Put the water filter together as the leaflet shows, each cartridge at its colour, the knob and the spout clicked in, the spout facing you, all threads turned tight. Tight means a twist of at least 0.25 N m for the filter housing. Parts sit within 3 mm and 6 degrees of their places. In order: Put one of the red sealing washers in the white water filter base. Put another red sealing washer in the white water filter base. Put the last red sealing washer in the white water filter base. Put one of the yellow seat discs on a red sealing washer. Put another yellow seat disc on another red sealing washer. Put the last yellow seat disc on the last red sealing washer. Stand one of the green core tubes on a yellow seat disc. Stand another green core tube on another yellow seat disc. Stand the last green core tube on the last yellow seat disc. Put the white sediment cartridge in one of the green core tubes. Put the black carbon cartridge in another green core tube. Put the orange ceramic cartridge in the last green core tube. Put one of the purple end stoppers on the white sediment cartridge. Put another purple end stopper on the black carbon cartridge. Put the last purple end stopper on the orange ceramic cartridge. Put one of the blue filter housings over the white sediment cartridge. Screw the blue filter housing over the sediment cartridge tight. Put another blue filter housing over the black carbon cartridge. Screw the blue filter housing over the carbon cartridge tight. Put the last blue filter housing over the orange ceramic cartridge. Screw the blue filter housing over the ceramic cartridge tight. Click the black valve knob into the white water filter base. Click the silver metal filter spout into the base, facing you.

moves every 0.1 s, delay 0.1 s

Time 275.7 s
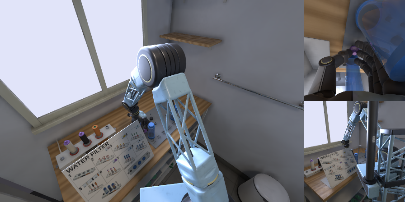C541 R483693390528596496554488584012t500482676i530509677m500517678r470511677e504538332

Rt500498499i500502500m500502500r500502500
Ri500502500r500502500
Rt500495500i500506500m500505500r500506500
Rt500491501i500513501m500508500r500511501
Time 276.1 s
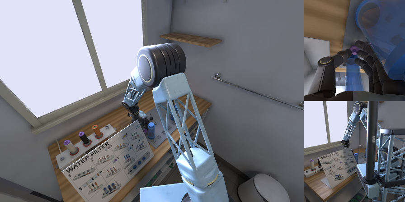C541 R483693390528596496554488584016t500480675i530512677m500519678r470513677e504538332

Rt500490501i500515501m500509500r500513501
Rt500493501m500506500
Rt500497500m500502500r500506500
Rt500499500
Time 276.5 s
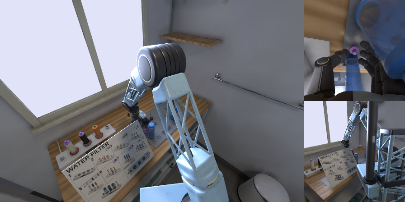C541 R483693390528596496554488584033t500471676i530526678m500527678r470526678e504538332

hold
hold
R501500500500499502500
R501500500501497504500
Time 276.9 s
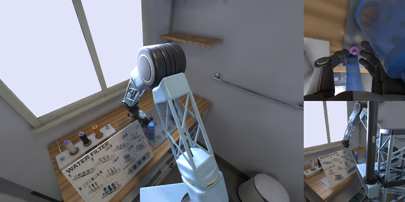C541 R483693390528596496553488584033t500471676i530527678m500527678r470527678e504538332

R503501499503495506500
R503501499504494508500
R503501499504494509500
R504501500503495509500
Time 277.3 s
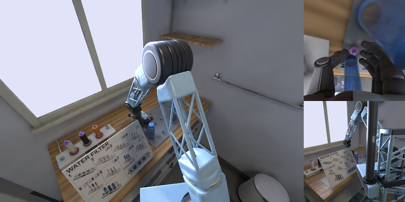C541 R483694390520598502549489587033t500471676i530527678m500527678r470527678e508535331

R503502499502495508500
R502501499502496506500
hold
hold
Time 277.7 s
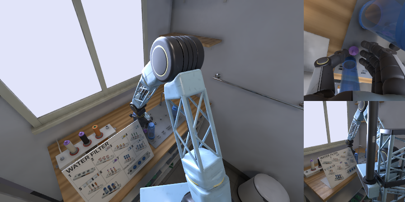C541 R484695390510599506544490589033t500471676i530527678m500527678r470527678e514533330

hold
hold
Rt500502500i500498500m500497500r500499500
Rt500506500i500494500m500494500r500495500
hold
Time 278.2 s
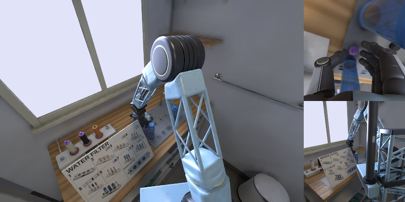C541 R484695390510599506544490589032t500471676i530527678m500527678r470527678e514532329

Rt500506500i500494500m500494500
Rt500506500i500494500m500494500r500495500
Rt500506500i500494500m500494500
Rt500506500i500494500m500494500r500495500
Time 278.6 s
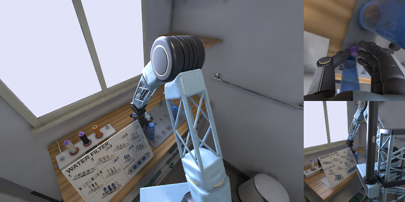C541 R484695390510599506544490589017t500479676i530519678m500519678r470521678e514532329

Rt500506500i500495500m500495500r500495500
Rm500499499r500495500
Rt500501500r500495500
Rt500504498i500499499m500496498r500500499
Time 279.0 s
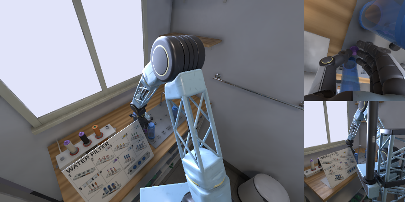C541 R484694390510599506544490589011t500482677i530514678m500517679r470516678e514532329

R501501501t500505498i500498499m500494499r500500499
R501500501
R501498501t500505498
R501495500
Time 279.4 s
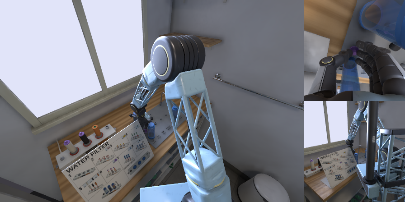C541 R484694390510599506544490589010t500483676i530512678m500516679r470515677e515532329

R500486500
R500477500t500504499m500496498r500501501
R500475500t500503499
R500481500
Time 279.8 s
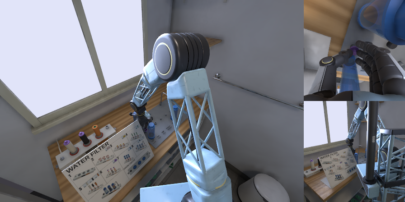C541 R484688390510599506544490589010t500483676i530512678m500517679r470515677e517529325

R500489501
R500496500
hold
hold
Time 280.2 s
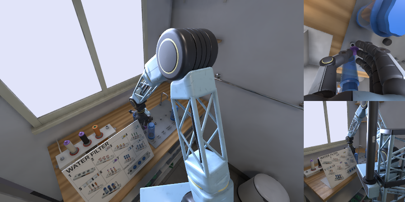C541 R484684390510599506544490589010t500483676i530512678m500517679r470516678e518527323

hold
R500495500
R500489500e508496496
R500478500e511492490
R500470500
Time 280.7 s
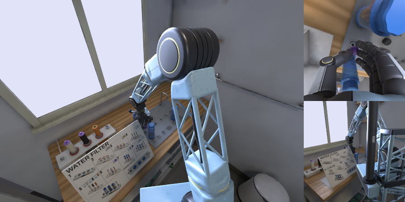C541 R484681390510599506544490589010t500483676i530512678m500517679r470516678e521526321

R497463499
R491460498
R479463497500499500500
R467468495500498500500
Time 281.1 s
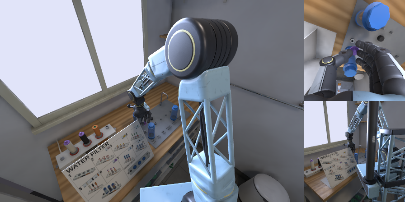C541 R482666389510599507544490589010t500483676i530512678m500517679r470516678e523521312

R454475493500497500500
R444480492500496500500
R438486490500496499500
R436490490500496499500
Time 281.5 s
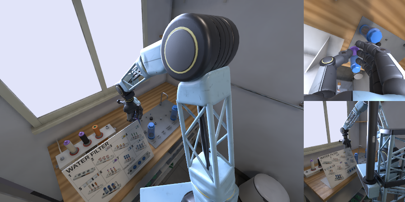C541 R462656387509599507540490591010t500483676i530512678m500517679r470516678e516522311

R436494490500496500500
R435497490500496501500
R435499489500496501500
R435499489500496500500e468518512
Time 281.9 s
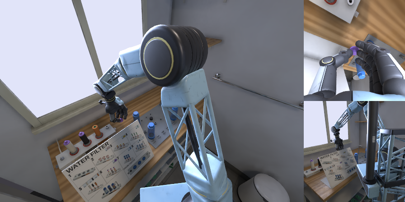C541 R439654383510599508535489593010t500483676i530512678m500517679r470516678e507526314

R436500490501496500500e467520512
R439502491501496501500
R447504491500496501500
R458505493
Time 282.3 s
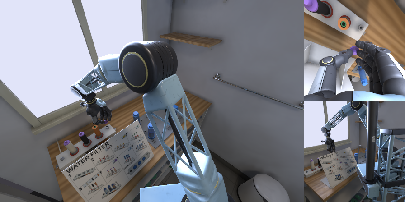C541 R413654380510599508530489595010t500483676i530512678m500517679r470516678e494534319

R472505496
R484505497501499501500
hold
R499501500
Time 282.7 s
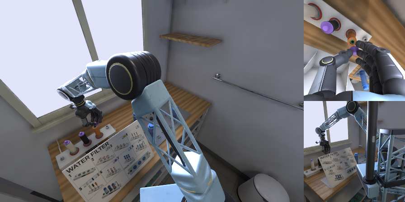C541 R400656378509599509527489595010t500483676i530512678m500517679r470516678e485540321

hold
hold
R492503500
R485506501
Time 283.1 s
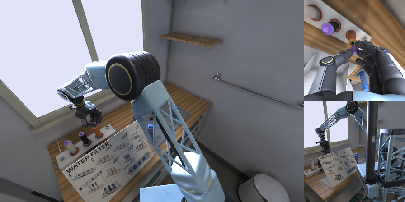C541 R399656378509599509527489595010t500483676i530512678m500517679r470516678e485540321

R486508501499500499500
R494507501
R500506501
R503506500
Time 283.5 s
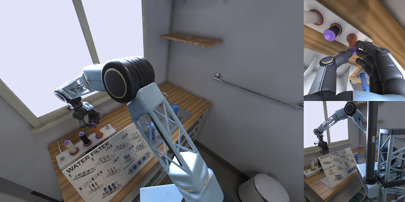C541 R395659378510599508527489596010t500483676i530512678m500517679r470516678e481544322

R503506500
R503506500
R501508500
R500511500
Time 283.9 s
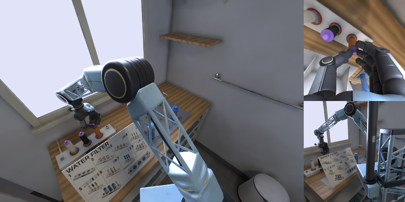C541 R396662378509599508527489596010t500483676i530512678m500517679r470516678e481544323

R500512500
R500512500t500503499m500495499
R500509500t500503499r500499499
R500506500t500504499i500499500m500494499
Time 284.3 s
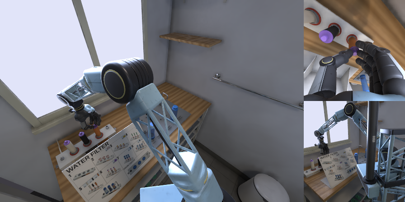C540 R395664379509599509527489596009t500484675i530512678m500517678r470516678e480545324

R500503500t500505499
R501500500m500493499r500499500
Rt500505498
R500500500m500493498
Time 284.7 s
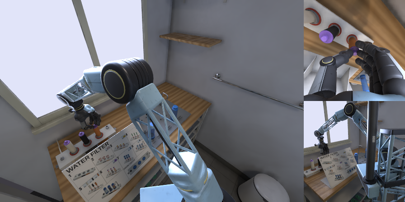C541 R395664378509599509527489596009t500485676i530511677m500517679r470514677e480545323

hold
Rt500504499
Rt500502499m500495499r500501500
Rt500501500m500498500
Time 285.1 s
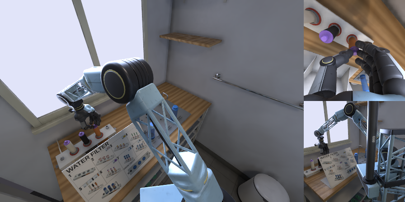C541 R395664378509599508527489596009t500485676i530511677m500517679r470514677e480545323

R500499500t500500499m500501500
Rt500499500i500501500
R501498500i500502500m500501500r500501500
Rt500499500m500501500r500502500
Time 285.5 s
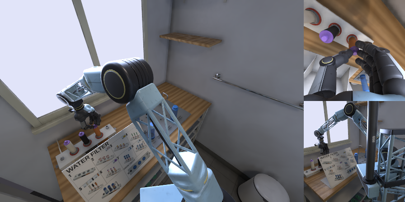C541 R395663378509599508527489596012t500484676i530511677m500519679r470515677e480545323

R501497500t500497500i500504500m500503500r500504500
R503496501500499500500t500493500i500509500m500506499r500507500
R508492503500498500500t500490500i500512501m500508499r500510501
R520489506500496500500t500488500i500514501m500509499r500512501
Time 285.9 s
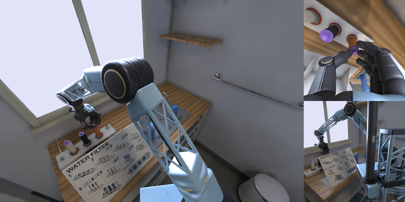C541 R396663378509599508527489596017t500481676i530515677m500521679r470518677e481544323

R532486511500494501500t500487500i500513500m500510499r500513500
R547487516499491501500t500487500i500513500m500511500r500513500
R558488519499489501500t500490500m500508500e544477502
R564491521499488501500i500506500r500504500
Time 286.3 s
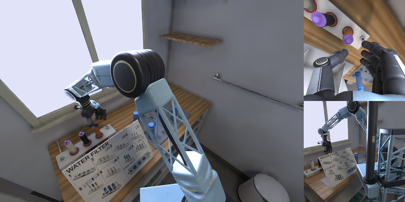C541 R408658382508599509519490598041t500467676i530530678m500532678r470532678e490538322

R566492522499488501500
R566494522499488500500
R566496522499487500500
R566498522499487500500
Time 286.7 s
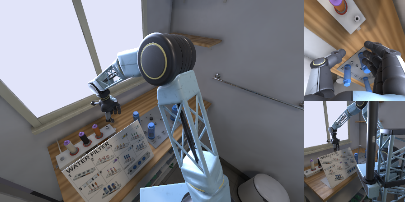C541 R434655391505599509502490600052t500461676i530536678m500537678r470537678e509529321

R567499522499487500500
R566499522499488500500
R566499522499488501500
R566499522499487501500e536495501
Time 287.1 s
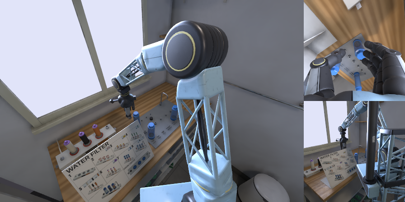C541 R464654400502600509481492598052t500461676i530536678m500537678r470537678e527523319

R566500522499487500500e535497502
R566500522499487500500
R566500522499488500500
R566500522499487500500
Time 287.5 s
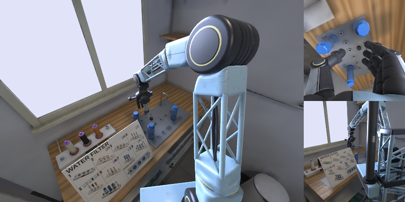C541 R488654407500600508466492594052t500461676i530536678m500537678r470537678e538522319

R566500522498487500500
R566500522499487500500
R566500523499488500500
R566501522499488500500
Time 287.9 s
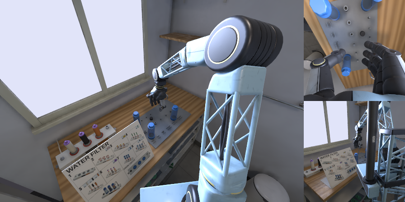C541 R518654417498600506447494585052t500461676i530536678m500537678r470537678e553524321

R563502521499488499500
R555503518499489499500
R543504515500491500500
R529506510500494500500e518508507
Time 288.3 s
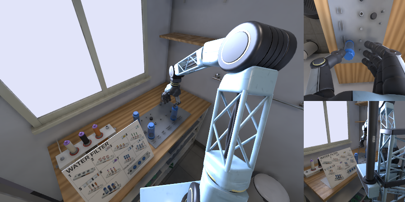C540 R542655425497600504434495575052t500461676i530536678m500537678r470537678e564527325

R517505505
R506503501500499499500
hold
R500500500
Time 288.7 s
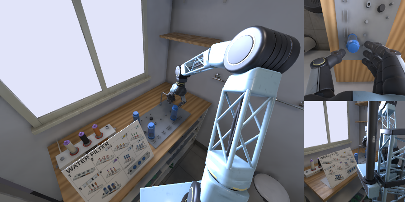C541 R548656427497600503431495572052t500461676i530536678m500537678r470537678e567529326

hold
R500500500
hold
hold
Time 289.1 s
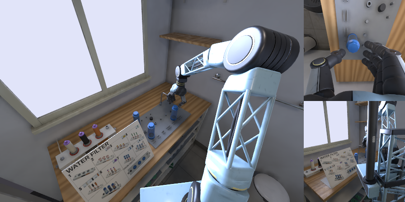C541 R548657427497600503431495572052t500461676i530536678m500537678r470537678e567529327

R499500499
hold
hold
hold
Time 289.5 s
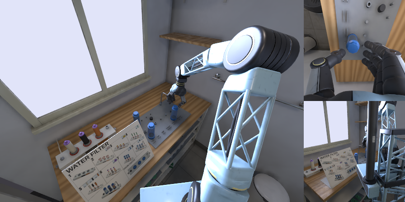C541 R548657426497600504431495572052t500461676i530536678m500537678r470537678e567529326

R501505500
R501512499
R501520498
R501522499
R501518499
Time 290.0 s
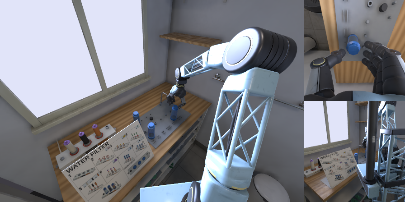C541 R548662426497600503431495573052t500461676i530536678m500537678r470537678e567531329

R501511500
hold
hold
hold
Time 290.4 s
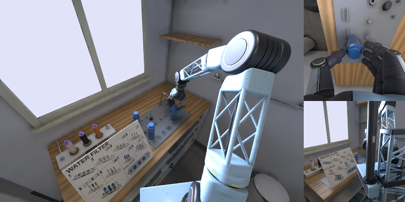C541 R549666426497600504431495572052t500461676i530536678m500537678r470537678e568531330

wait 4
Rt500504500i500497500m500496500r500497500
Rt500507500i500493500m500493500r500493500
Rt500510500i500490500m500490500r500490500
Rt500512500i500488500m500488500r500489500
Rt500504500i500498500m500498500r500497500
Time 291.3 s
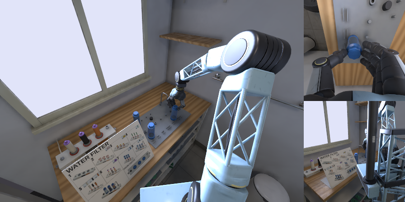C541 R549666426497600503431495572036t500469676i530527678m500529679r470528678e568531330

Rt500503499i500500499m500498499
Rt500506497i500500499m500496498r500500499
Rt500510496i500497498m500493497r500497498
R500499500i500497499r500497499
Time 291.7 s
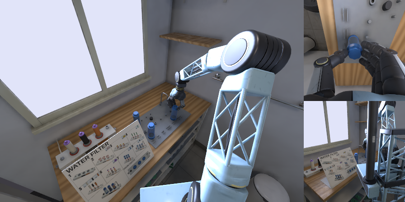C541 R549666426497600504431495572036t500471676i530526677m500530678r470527677e568531330

R500497500t500510498i500496500m500490498r500496500
R501490500t500508498i500497500m500489498
R501480500r500498500
R500475500t500508498i500498500m500487497r500498500
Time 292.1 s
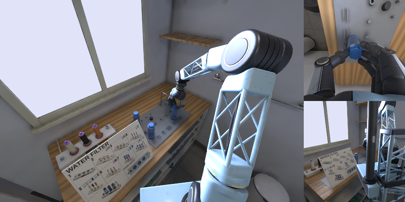C541 R549662426497600503431495572035t500473675i530522677m500531679r470523677e567530328

R499476500t500509498i500498500m500486497
R500484500
hold
hold
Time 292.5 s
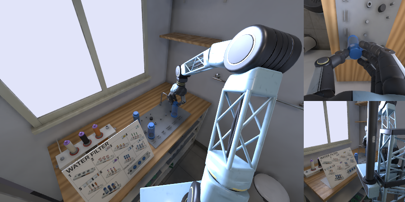C541 R549655426497600504431495572034t500473675i530521677m500531679r470521677e566528326

Rt500510497i500499499m500485496r500498499
hold
R497496499500499500500
R493492497500496500500
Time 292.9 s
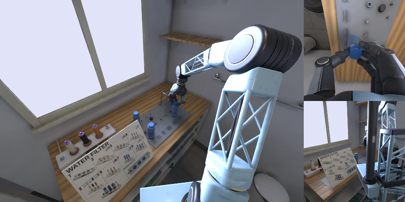C541 R549656426497600503431495572034t500473675i530519676m500531679r470520676e566528326

R485483493500492500500
R477473489500488500500
R468463485500484500500
R461457482500480500500
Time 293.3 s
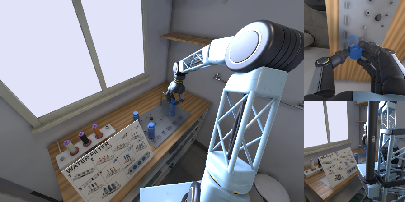C541 R542647423497600503422495563034t500473675i530519676m500531679r470520676e564525322

R455457480500477501500
R452459478500475501500
R449464477499474501500
R446469476499472500500e490493487
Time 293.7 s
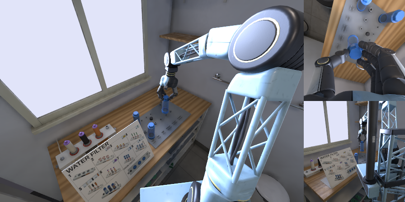C541 R523631415496600503406495535034t500473675i530519676m500531679r470520676e559520312

R443476475499471500500e491495491
R442483473500470501500e491497495
R440489473500469501500
R439494473499469501500
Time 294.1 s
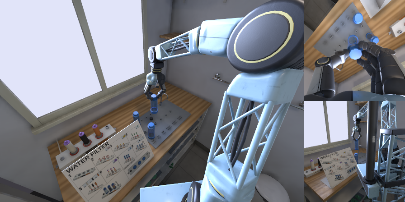C541 R500622404495600500400495494034t500473675i530519676m500531679r470520676e554517307

R438497473499469501500
R439499472499468501500
R439500472500468501500
R439500473500468501500
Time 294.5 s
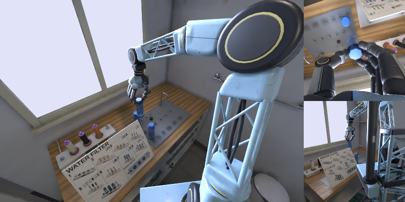C541 R472621392496600497416495446034t500473675i530519676m500531679r470520676e549519312

R438500473499469501500
R439500472499469501500
R438500472499469501500
R439500472500468501500
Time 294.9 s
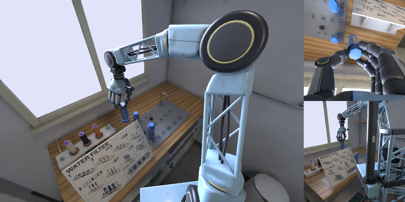C541 R450621383497600495443494418034t500473675i530519676m500531679r470520676e544522319

R438500472500468501500e472520531
R439500472500469501500e468523530
R439500472499469501500
R439500472499469501500
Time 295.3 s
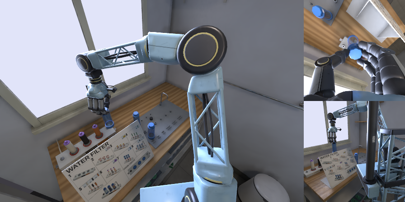C541 R425621372499600493484493401034t500473675i530519676m500531679r470520676e532530332

R438500472500468500500
R438500472500468500500
R438501471500469501500
R439501472500469501500
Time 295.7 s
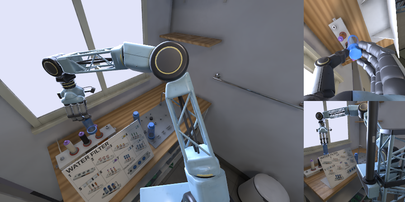C541 R399621361503600493529492405034t500473675i530519676m500531679r470520676e512541340

R440500472500469501500t500509498i500500501m500484496
R440501472500469500500
R445503474500472500500
R454505478500476501500
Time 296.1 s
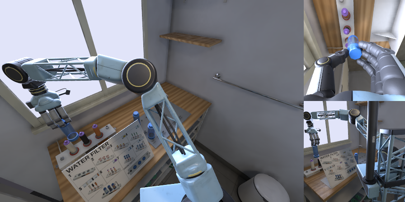C541 R372621348506600494571491430034t500473676i530520677m500530679r470520676e482558340

R467505484500483501500
R481505491501490501500e480514495
R491503496501495501500
R497501499
